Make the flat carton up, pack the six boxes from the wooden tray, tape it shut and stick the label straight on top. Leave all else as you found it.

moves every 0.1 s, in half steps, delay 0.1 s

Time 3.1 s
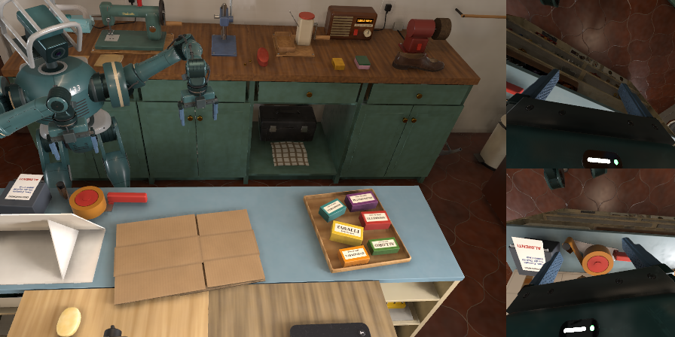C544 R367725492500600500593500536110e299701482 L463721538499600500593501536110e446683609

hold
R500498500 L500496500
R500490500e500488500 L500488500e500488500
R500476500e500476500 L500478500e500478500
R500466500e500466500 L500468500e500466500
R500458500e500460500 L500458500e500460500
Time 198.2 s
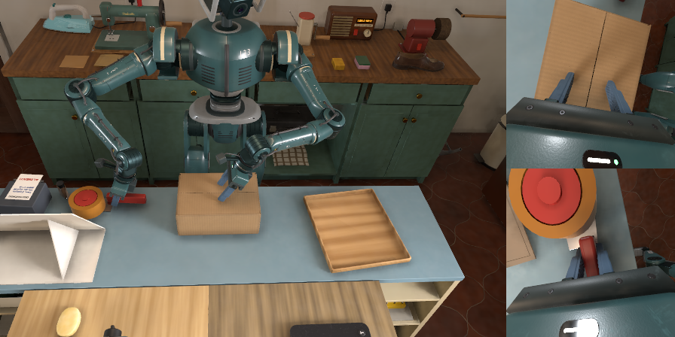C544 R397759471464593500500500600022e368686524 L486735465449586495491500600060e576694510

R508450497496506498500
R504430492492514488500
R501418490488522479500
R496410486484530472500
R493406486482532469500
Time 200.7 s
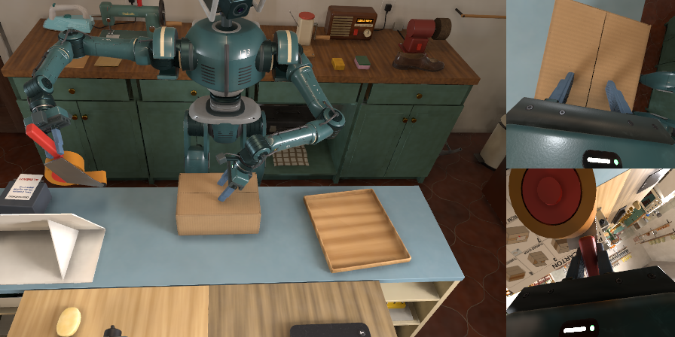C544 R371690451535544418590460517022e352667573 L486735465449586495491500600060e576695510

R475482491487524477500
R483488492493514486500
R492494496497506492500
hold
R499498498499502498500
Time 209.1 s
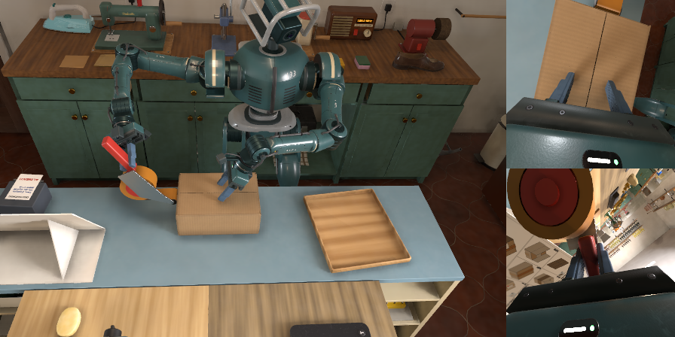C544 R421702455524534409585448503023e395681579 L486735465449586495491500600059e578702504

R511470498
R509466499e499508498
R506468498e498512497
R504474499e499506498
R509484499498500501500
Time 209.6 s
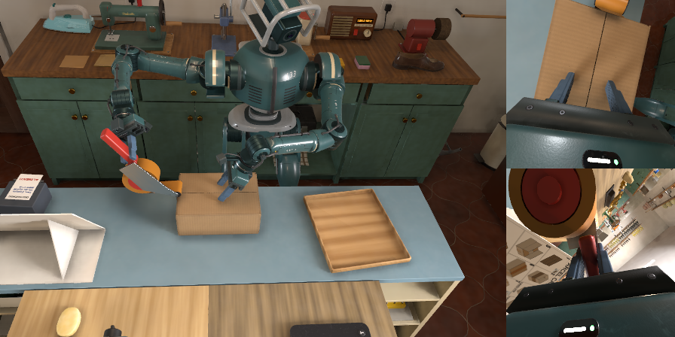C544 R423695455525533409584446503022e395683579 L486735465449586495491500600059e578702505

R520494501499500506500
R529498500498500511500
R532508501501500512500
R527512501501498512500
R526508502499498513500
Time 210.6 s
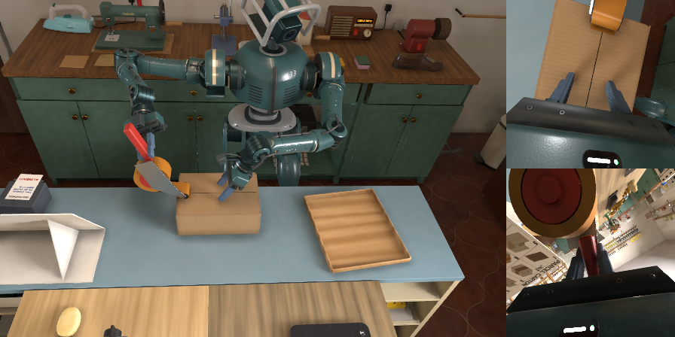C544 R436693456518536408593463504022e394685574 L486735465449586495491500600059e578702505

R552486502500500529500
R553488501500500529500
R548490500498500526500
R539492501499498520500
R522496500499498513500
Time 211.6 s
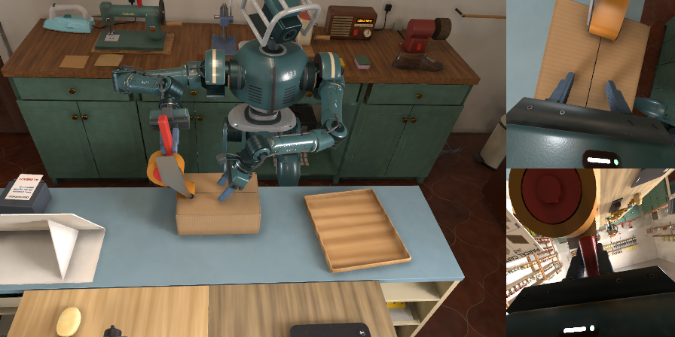C544 R452687457508537408599490505022e396693557 L486735465449586495491500600059e578702505

R502502499 L500502500
R504502499 L500490500
R507504500499500503500 L500470500
R510504501501500504500 L501456502497500499460
R512504499 L507460507486502500460
R512506499 L515472512473504499460
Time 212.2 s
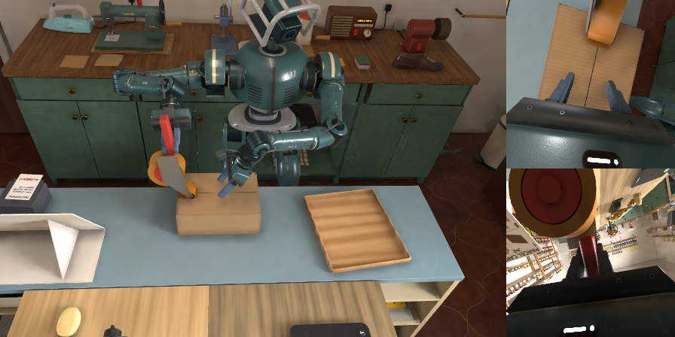C544 R453687457508537408599491505022e396694554 L486729466450586494491502600059e579698504

R514506500501502504500 L522484519463504498500
R517506501500502507500 L527490526456504498500
R523506499501500509500 L526492528452506500500
R526506500501500509500 L527492530451508499460e547522505
R529508500501500509500 L527494530451508499460e535552510
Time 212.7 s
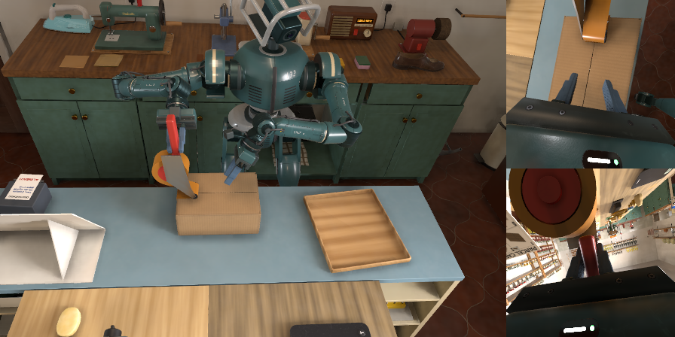C544 R457687457506537407600495504022e398696548 L493725472449579465496538592039e594699504

R529508500501500509500 L526492528451506499466e526568514
R529508500501500509500 L523496523451504499500e522558514
R529508500501500509500 L517500518451504499500e518556517
R531508499501498509500 L509508511451506499500e514566522
R531508499502498511500 L506514506451506499500e510578529
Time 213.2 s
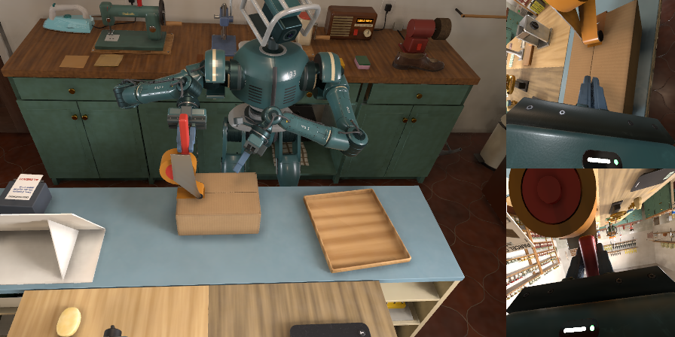C544 R464686458503537407600500504022e401698541 L498724478448560439500572570000e599712507

R529508500501500509500 L505516504451506499500e508582538
R529508500501500509500 L504514507451506499500e510584544
R532508501501500509500 L503514508451506499500e513584552
R531508499501500509500 L503516508451506499500e514580558
R531508499501498509500 L504516507456504498500e514570558
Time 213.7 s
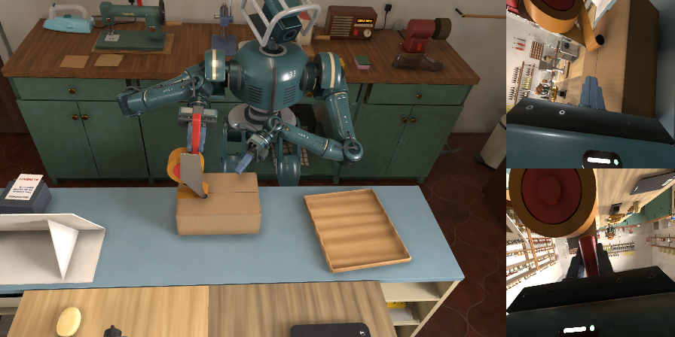C544 R472686459500537407600509504022e408699529 L499727481444526422504596528000e603737521

R532508501501498509500 L503520505466504499500e512558554
R540508502499500510500 L502530503480502499500e507550550
R552510502501500512500 L501536502e500544548
R560510501502500513500 L500532500e498534537
R563512501502500513500 L499522498e498522526
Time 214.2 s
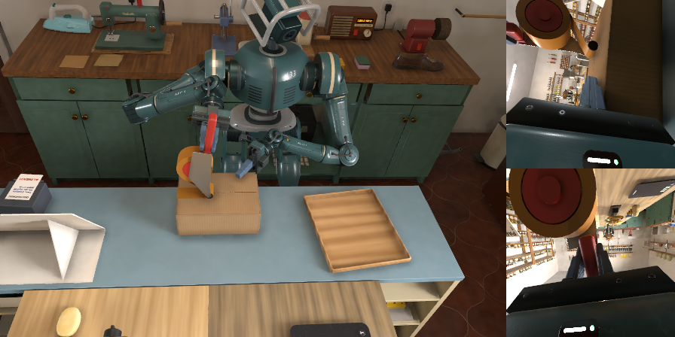C544 R482685460497536407598519504022e418699518 L500733482442509419505600507000e604750533

R566512502500500514500 L499524498e499514517
R568514501501498512500
R569514500501498512500e566490454
R571516499501500512500e569486456
R572518500501500512500e574488460
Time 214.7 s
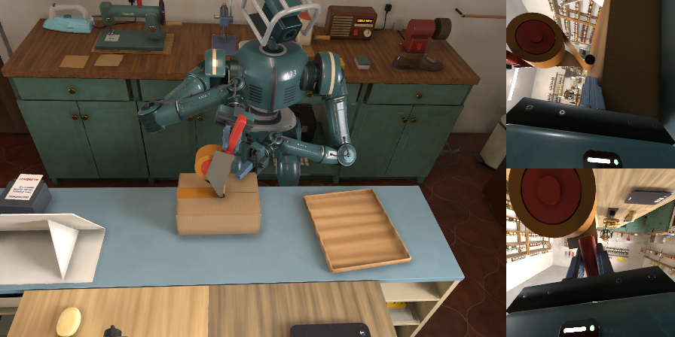C544 R497686461492534406595532504022e432696507 L500733482442507419504600505000e604751535

R575518501502500511500e579486464
R575518501502500511500e575464472
R577518500501498509500e566442480
R575518501499498510500e566432487
R573518502501500512500e571436491
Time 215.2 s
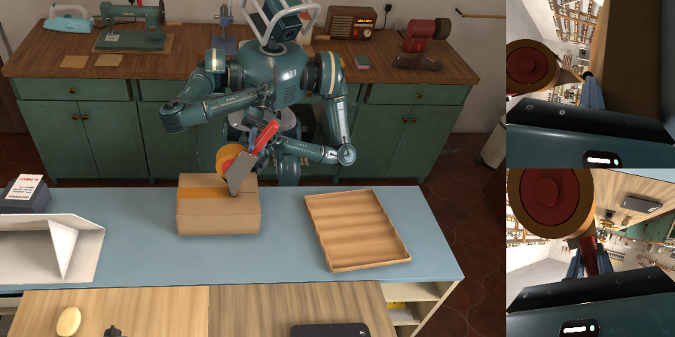C544 R518688463486531406588548503023e454682498 L500733482442507419504600505000e603751535

R575516501501500512500e578448494
R575516501501498512500e578458499
R570518501500498514500e579466503
R569522502501498519500e583478505
R569526502498500523500e586480510
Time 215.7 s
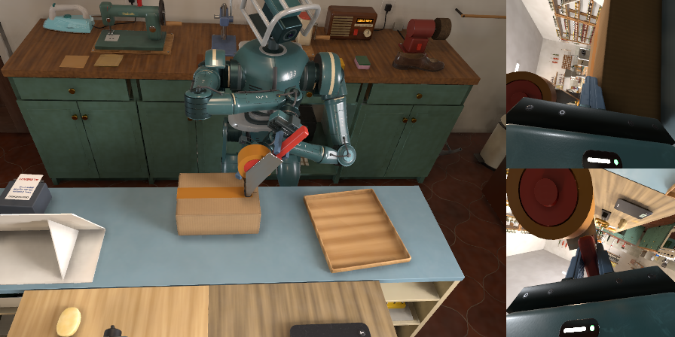C544 R536692464481528406578562502023e475671499 L500733482442507419504600506000e603751535

R569526502498500523500e587470519
R569526502498498523500e588464528
R566528502500498522500e589468532
R562528502500500522500e585480535
R552524502498500523500e575498530
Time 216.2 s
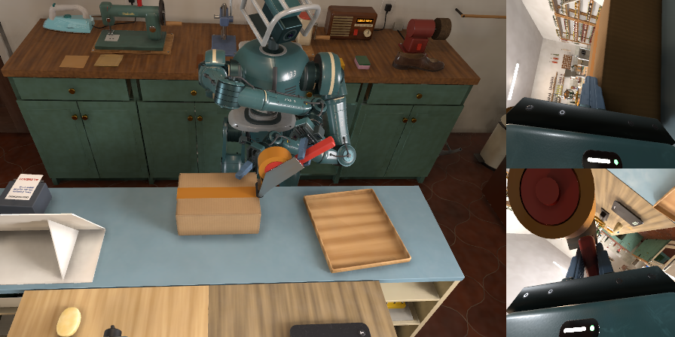C544 R554699465476521405563578502022e499664506 L500733482442507419504600506000e603751535

R534520501498498518500
R516520499499498513500
R501524497499500513500
R492528498500500514500
R484524498501500512500
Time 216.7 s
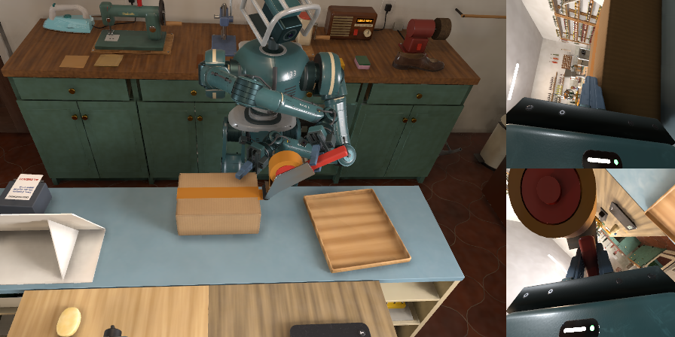C544 R560706466473517405552586500022e506668508 L500733482442507419504600506000e603751535

R479516497500500507500
R479512497
R478512496
R483512497
R488510496
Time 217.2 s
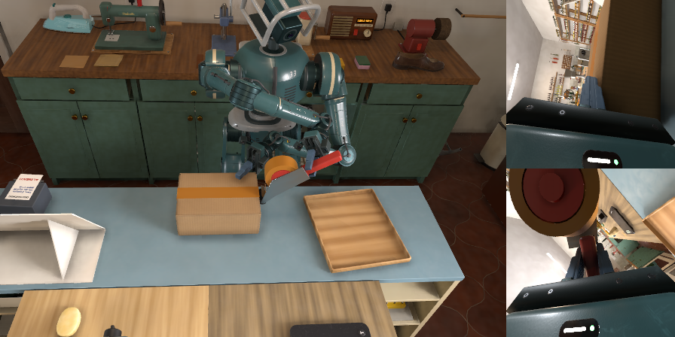C544 R557710466474516405551586501023e504669507 L500733482442507419504600506000e603751535

R491506497
hold
hold
hold
R493502497
R493504497
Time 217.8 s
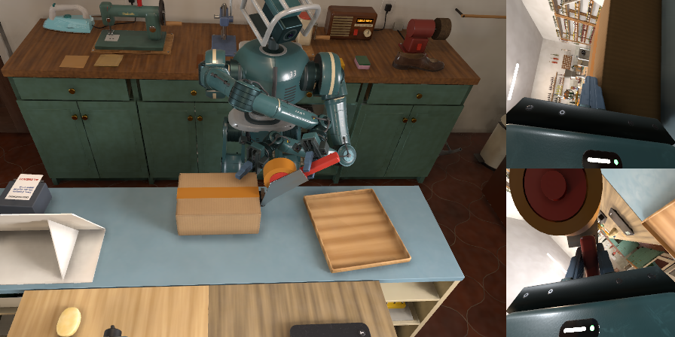C544 R557711465474516405551586501023e503669506 L500733482442507419504600506000e603751535

R493508497
R491510497
R486504497499502503500
R479494497501502497500
R468480495501502487500e466480492
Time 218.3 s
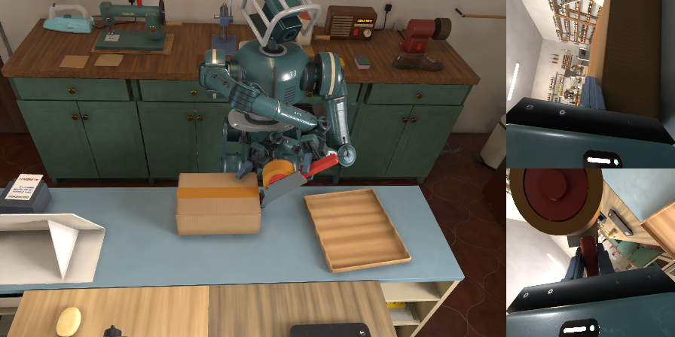C544 R555712465474517405554584501024e502670505 L500733482442507419504600506000e603751535

R458470494503502479500e448470491
R451464494501502473500e442458495
R452462496501502473500e444444506
R455462497501502473500e447438514
R459466496501502476500e452446515
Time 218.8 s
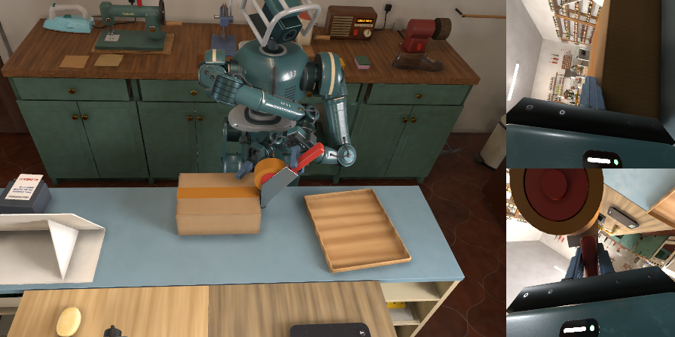C544 R545704465481526405575566503024e487659505 L500733482442507419504600506000e603751535

R476478497500502486500e473462513
R496490498501502497500e501478512
R522502500501502504500e527494508
R536508500498500508500e543504507
R537500502498500508500e540504507 L500518500
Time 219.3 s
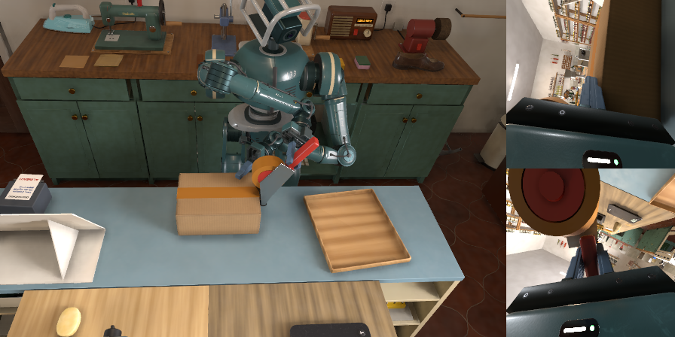C544 R546702464481528406579562502022e488655507 L500733482442507419504600506000e603751535

R529484500e524496508 L499514503e496510512
R512458499e498480511 L499504506e493512514
R494436499501498497500e474468512 L499494510e491512511
R478420500500498493500e456462513 L499486513
R467422500501500490500e443462512 L498480511
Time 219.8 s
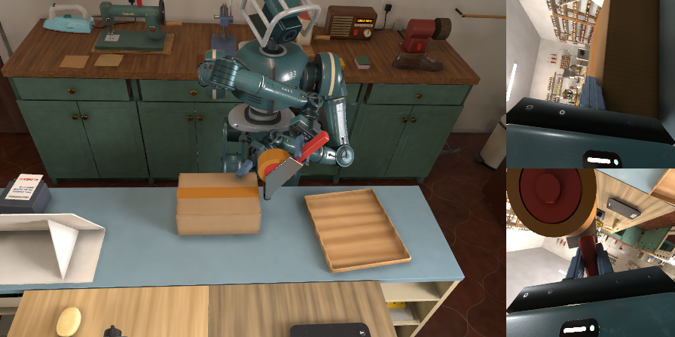C544 R547691464482528406580560503022e486650510 L500732484442509419505600507000e602753537

R441434498501500487500e422468509 L499484506
R412450494499500484500e393478509 L499492503
R384462491499500481500e365490513
R369470491500502478500e350502523 L498496501
R363472492502502477500e341514536 L499488503
